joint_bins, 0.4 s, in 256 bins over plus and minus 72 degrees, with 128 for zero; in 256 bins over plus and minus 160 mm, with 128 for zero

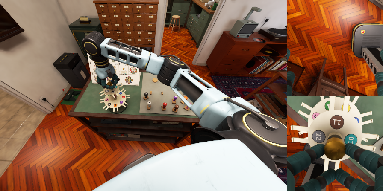R joints 80 11 -68 72 74 -105 131, 529 -29 236, 0 0 -100, 27 -96 0, 21, tips 18 -19 130, 19 19 131, -19 6 126, -19 -5 127. L joints 37 130 -21 113 -53 97 -85, 292 450 398, 0 0 -100, 0 -100 0, 112, tips 19 66 131, 19 -66 131, -19 -66 131, -19 66 131. Torso joints 749. Base. Head -26 52. Camera 120 -31 622, 55 -27 -79, -44 -90 0

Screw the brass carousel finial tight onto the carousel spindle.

126 124 131 126 124 126 164 17 128 115 134 128 151 139 128 139 134 128 117 134 128 128 128 128 128 128 128 255 128 128 128 128 128 128 128 128 128 128 128 128 128 128 128 128 128 128
